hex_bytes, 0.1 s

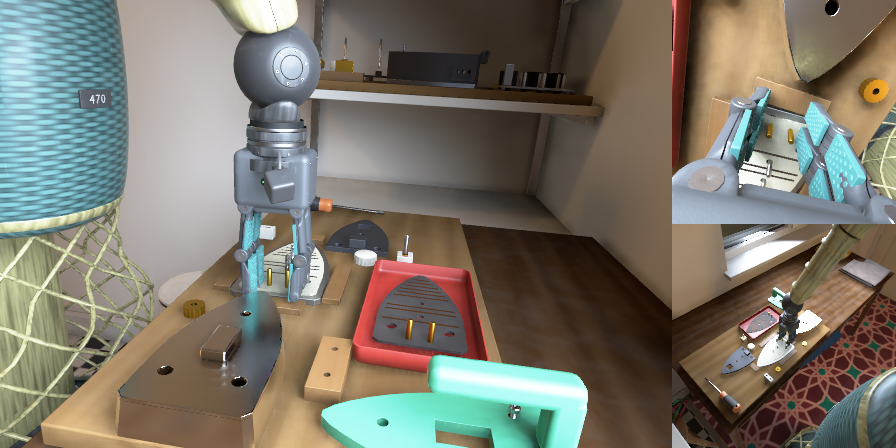R -58 230 498, 1 100 -1, -99 1 14, 40. Camera 280, 2 31 95, 100 -5 0

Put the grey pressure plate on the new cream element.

7FB8087A5800800800A4A
